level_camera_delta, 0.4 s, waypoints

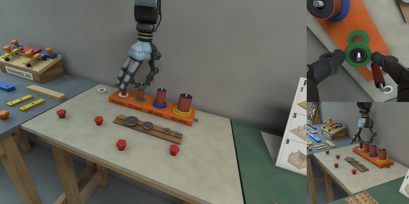R -22 264 643, 1 100 0, -83 0 -56, 43, tips 0 -34 175, 30 108 170, 0 33 178, -30 98 175. Camera 384, 6 49 87, 99 -12 0

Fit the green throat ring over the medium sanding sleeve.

R500513500500500500485t500507498i500500500m500490497r500501500
